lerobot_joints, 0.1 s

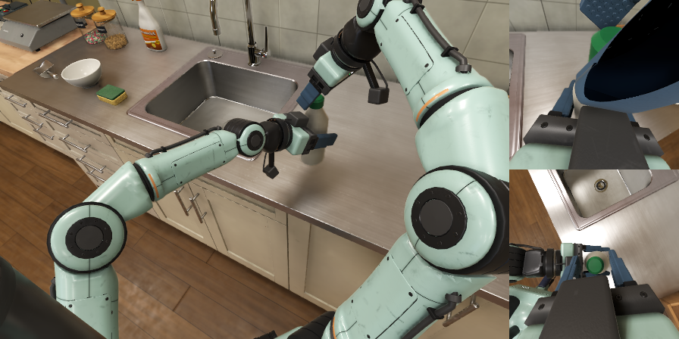R joints -12 -12 -23 80 -3 73 -40, 330 -368 249, 48 17 -86, 35 -94 0, 54. L joints -34 50 32 75 -23 17 -22, 328 -389 137, 17 -87 -45, -98 -19 1, 60. Torso joints 268. Camera -108 -89 621, 63 -18 -76, -38 -92 -10
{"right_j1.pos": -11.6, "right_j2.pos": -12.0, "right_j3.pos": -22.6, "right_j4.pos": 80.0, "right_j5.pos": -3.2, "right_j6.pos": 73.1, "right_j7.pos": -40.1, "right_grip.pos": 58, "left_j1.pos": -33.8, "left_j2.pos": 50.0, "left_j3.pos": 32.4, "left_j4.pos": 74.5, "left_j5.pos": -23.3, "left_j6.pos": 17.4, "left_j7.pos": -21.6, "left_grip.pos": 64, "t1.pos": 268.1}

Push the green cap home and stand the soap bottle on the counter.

{"right_j1.pos": -11.6, "right_j2.pos": -11.9, "right_j3.pos": -22.5, "right_j4.pos": 79.8, "right_j5.pos": -3.3, "right_j6.pos": 73.4, "right_j7.pos": -40.1, "right_grip.pos": 57, "left_j1.pos": -33.9, "left_j2.pos": 49.9, "left_j3.pos": 32.2, "left_j4.pos": 74.6, "left_j5.pos": -23.4, "left_j6.pos": 17.3, "left_j7.pos": -21.5, "left_grip.pos": 53, "t1.pos": 268.1}
